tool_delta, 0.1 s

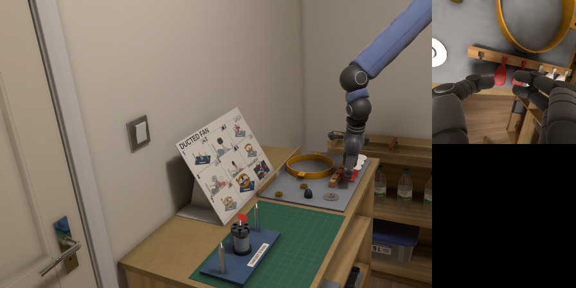R 419 653 1359, -2 96 29, 35 -26 90, 33, tips 0 -28 158, 15 27 160, -15 27 161. Base. Camera 705, -3 35 94, 100 10 0

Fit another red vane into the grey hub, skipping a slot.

R500499503500501500499i500500500m500500500 B500500500
